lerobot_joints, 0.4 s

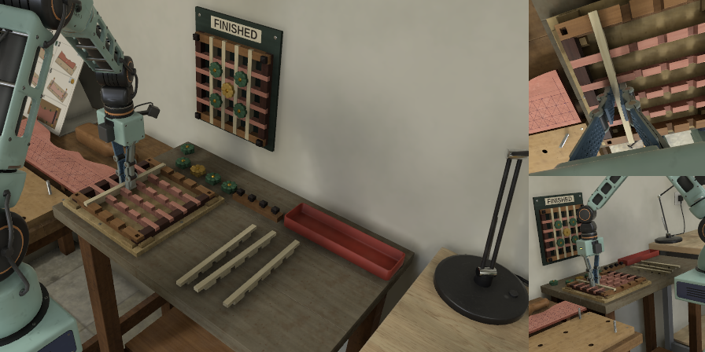R joints -18 30 13 106 -9 46 35, 451 223 40, 0 0 -100, -1 -100 0, 11. Torso joints 320. Base. Camera -151 -636 725, 67 50 -55, 62 -78 5
{"j1.pos": -17.8, "j2.pos": 29.7, "j3.pos": 12.7, "j4.pos": 105.7, "j5.pos": -8.8, "j6.pos": 45.7, "j7.pos": 35.5, "grip.pos": 8, "t1.pos": 320.0, "forward.pos": 0.0, "left.pos": 0.0, "turn_left.pos": 0.0}

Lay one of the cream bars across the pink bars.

{"j1.pos": -17.9, "j2.pos": 30.2, "j3.pos": 12.6, "j4.pos": 105.9, "j5.pos": -8.9, "j6.pos": 45.1, "j7.pos": 35.6, "grip.pos": 4, "t1.pos": 319.9, "forward.pos": 0.2, "left.pos": 0.2, "turn_left.pos": 0.0}
